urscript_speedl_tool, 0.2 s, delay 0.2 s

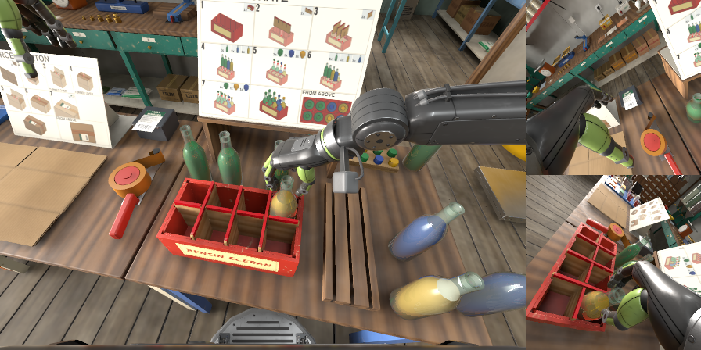R 51 386 273, -1 100 0, -93 -1 38, 39, tips 15 20 124, 24 73 126, 7 74 125, -10 40 64, -21 39 57. L -386 184 424, 0 100 0, 1 0 -100, 96, tips 15 12 123, 21 -106 124, 4 -106 125, -13 -107 122, -28 -104 102. Base. Head 0 52. Camera 600, 0 79 62, 100 0 0

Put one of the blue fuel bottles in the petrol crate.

speedl(in_tool([-0.001, 0.001, -0.032, 0.00, 0.00, 0.00]), a=5) # right
rq_move(153) # right
set_thumb([0.000, 0.000, 0.000]) # right
set_index([0.000, 0.000, 0.000]) # right
set_middle([0.000, 0.000, 0.000]) # right
set_ring([0.000, 0.000, 0.000]) # right
set_little([0.000, 0.000, 0.000]) # right
speedl(in_tool([0.000, 0.000, 0.000, 0.00, 0.00, 0.00]), a=5) # left
rq_move(0) # left
set_thumb([0.000, 0.000, 0.000]) # left
set_index([0.000, 0.000, 0.000]) # left
set_middle([0.000, 0.000, 0.000]) # left
set_ring([0.000, 0.000, 0.000]) # left
set_little([0.000, 0.000, 0.000]) # left
set_base([0.000, 0.000, 0.00])
set_head([0.00, 0.00])
